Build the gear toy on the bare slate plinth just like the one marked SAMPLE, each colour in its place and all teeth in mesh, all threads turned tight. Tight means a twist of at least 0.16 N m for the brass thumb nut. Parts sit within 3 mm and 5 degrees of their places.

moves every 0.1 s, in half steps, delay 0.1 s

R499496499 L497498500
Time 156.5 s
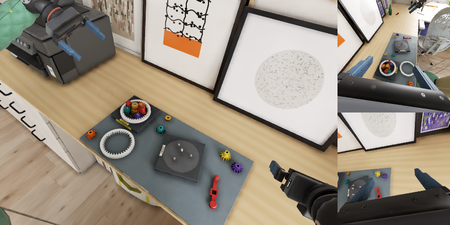C547 R581612303529567568590506456110e556573139 L438588402576558469453515413110e293621391

R499492499 L497494500
R497482497e501500507 L499482499e505486503
R496466498e500484506 L497466497e505470503
R497452497e501472507 L496452498e505458503
R497444497e501468507 L496444498e508454509
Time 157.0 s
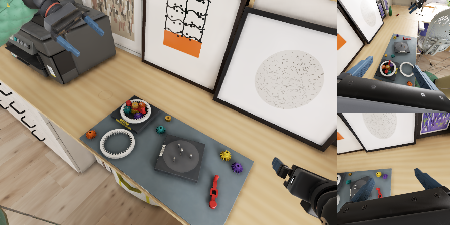C547 R581606303529567568590506456110e556567139 L438582402576558469453515413110e293616391

R499446499e501470507 L497448500e507454507
R499450499e502472509 L497452500e505454506
R499456499e501476507 L497458500e505460503
R499458499e501476507 L497458500e505462503
R499456499e501474507 L499458499e507460502
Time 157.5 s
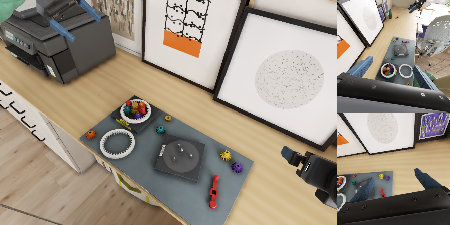C547 R581594303529567568590506456110e556555139 L438570402576558469453515413110e293604392

R497454497e501472507 L499456499e505458503
R496454498e501472507 L496454498e505458503
R496462498e501478507 L496462498e504462499
R499476499e498490507 L497478500e504474496
hold
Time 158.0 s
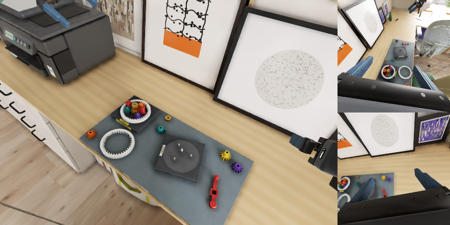C547 R581584303529567568590506456110e556545139 L438561402575558469453515413110e293594391

hold
hold
hold
hold
L510508491500498500460
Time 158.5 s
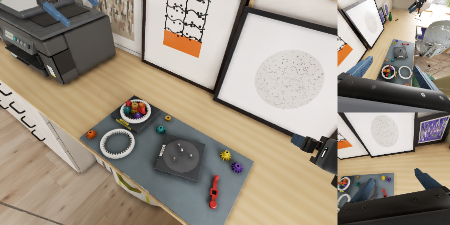C547 R581585303529567568590506456110e556545139 L439561402575558469453515413110e293594391

L529522482500496503460
L554540473498494504460
L570552470497492505460
L581562465498490507469e575546508
L580562463500490506500e581550503
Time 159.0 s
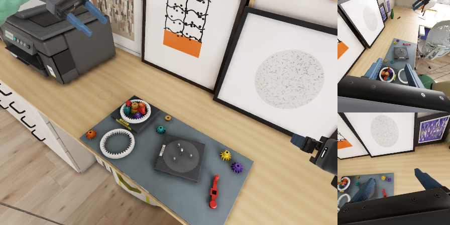C547 R581585303529567568590506456110e556545139 L451570397575560472456512411051e300598393

L583564461500490506500e584554497
R495496497 L579562462497490505500e584552495
L579560462497490505500e587552489
L580562463500490506500e589554482
L583562463500490506500
